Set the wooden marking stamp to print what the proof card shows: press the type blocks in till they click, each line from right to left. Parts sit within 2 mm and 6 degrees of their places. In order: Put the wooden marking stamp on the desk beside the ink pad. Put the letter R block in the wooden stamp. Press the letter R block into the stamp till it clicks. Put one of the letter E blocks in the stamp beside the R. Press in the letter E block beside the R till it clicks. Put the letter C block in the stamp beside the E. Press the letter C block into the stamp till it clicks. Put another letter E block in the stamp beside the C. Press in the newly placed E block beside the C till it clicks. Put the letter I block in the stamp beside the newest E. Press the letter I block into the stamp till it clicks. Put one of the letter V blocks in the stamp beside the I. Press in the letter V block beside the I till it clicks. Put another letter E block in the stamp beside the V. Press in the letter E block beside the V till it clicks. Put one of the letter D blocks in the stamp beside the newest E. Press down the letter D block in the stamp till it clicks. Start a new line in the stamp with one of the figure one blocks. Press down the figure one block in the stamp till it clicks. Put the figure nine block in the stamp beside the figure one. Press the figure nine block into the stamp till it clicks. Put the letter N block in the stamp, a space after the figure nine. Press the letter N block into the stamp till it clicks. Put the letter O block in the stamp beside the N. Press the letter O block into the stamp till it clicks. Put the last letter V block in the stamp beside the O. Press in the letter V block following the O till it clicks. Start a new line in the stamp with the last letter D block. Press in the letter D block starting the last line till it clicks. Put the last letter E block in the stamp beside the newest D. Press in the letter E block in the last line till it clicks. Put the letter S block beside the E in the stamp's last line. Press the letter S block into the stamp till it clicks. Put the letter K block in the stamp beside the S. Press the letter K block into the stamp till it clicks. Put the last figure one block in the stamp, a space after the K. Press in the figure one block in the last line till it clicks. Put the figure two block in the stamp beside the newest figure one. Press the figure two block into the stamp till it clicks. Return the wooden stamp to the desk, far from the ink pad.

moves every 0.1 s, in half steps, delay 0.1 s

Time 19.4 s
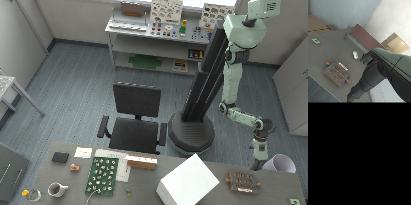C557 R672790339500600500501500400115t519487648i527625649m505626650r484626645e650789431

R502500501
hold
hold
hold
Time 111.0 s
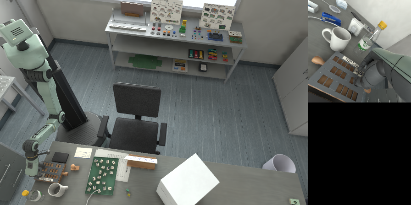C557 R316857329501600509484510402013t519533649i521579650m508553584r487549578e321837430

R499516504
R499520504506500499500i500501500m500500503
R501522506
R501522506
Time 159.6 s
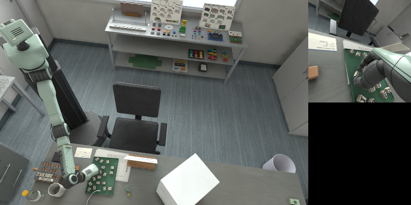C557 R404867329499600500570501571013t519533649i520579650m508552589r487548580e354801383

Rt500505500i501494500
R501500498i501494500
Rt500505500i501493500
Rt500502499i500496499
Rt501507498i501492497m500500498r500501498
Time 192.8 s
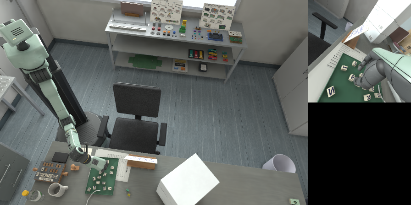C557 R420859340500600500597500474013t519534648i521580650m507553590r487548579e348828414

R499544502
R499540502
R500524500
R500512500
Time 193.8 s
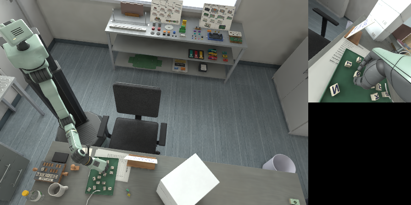C557 R420868340500600500597500474010t519536648i521578650m507553590r487548579e347829416

Rt500504500i500497500
Ri500497500
Rt500499500i499500500
Rt500504499i500496499m500500498r500500499
Rt501509497i501491497m501499496r500500496
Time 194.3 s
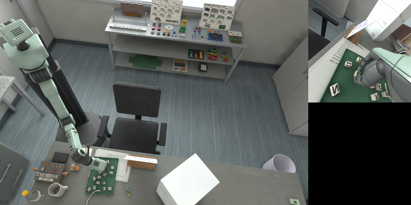C557 R420867340500600500597500474008t519537649i521577650m507553590r487548579e347829416

Rt501512497i502489497
Rt501511497m500500496r500500496
Rt501511497i502490497m500500496r500500497
Rt501511497i501489497m500500496r500500497
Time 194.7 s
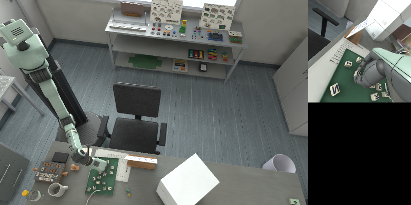C557 R420868340500600500597500474006t519539648i521575650m508552585r487549575e347829416

R500492500m500500496r500501497
R500480500
R493458499500502500500m500500496r500501497
R481432498500508500500
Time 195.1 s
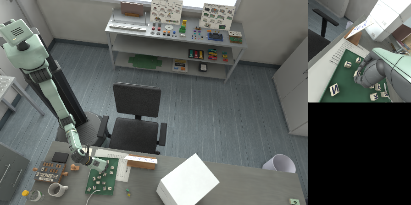C557 R420864340500600500597500474006t519539648i521575649m508552580r487549571e348828415

R461416497500516500500m500500497r500501497
R437414496500526500500
R414422495502534501500m500501498r500502498
R400434494502540501500
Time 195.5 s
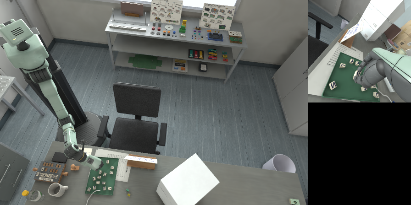C557 R409847339500600500591500460006t519539648i521575649m508552577r487551568e344829415

R394448492502544501500
R387462491502546501500
R384470491502546501500
R381480492502548501500
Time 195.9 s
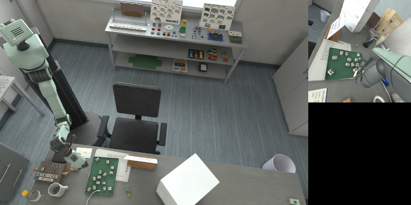C557 R389837338501600500576499435006t519539648i521575649m508553576r487552567e338832418

R378488492500550503500
R378498492500550503500
R381506492500548503500
R381514492500548503500
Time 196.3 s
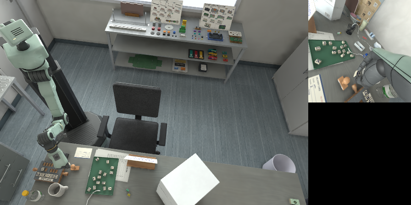C557 R360834336501600500544499410006t519539648i521575649m508553576r487552567e329835424

R381522492502548501500
R383532493502548501500
R388544492500546503500
R397554491499542504500
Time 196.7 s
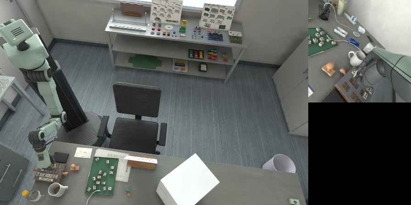C557 R334839334501600500510500400006t519539648i521575649m508553576r487552567e323837431

R414562495500536503500
R438564497500526503500
R463554498500516503500
R483538499
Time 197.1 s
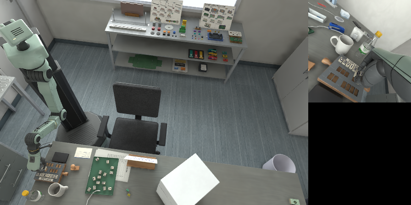C557 R318852333501600501486501401006t519539648i521575649m508553576r487552567e322839438

R494522501
hold
R500502500499500502500
hold
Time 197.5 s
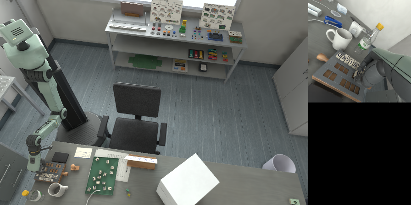C557 R317856333500600501485501401006t519539648i521575649m508553576r487552567e322839439

hold
hold
R500506500500502500500
R500512500
R502516501
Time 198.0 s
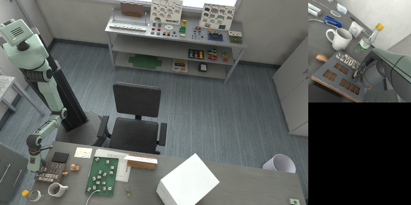C557 R317857333500600500484500401006t519539648i521575649m508553576r487552567e322839440

R502516501
R500512500
R500508500
R500506500
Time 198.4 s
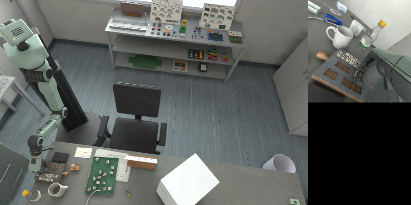C557 R317860333500600500484500401006t519539648i521575649m508553576r487552567e322840441

hold
hold
hold
R500500500t501506499i501495499
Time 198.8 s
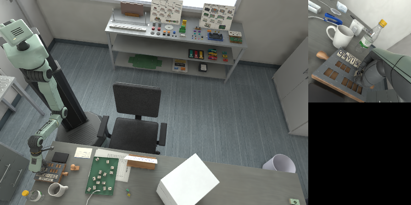C557 R317860333500600500484500401006t519539648i521575649m508553576r487552567e322840441

R500502500t500499500i500499500
R500500503i500501500
hold
R500498503t500500499i500501500
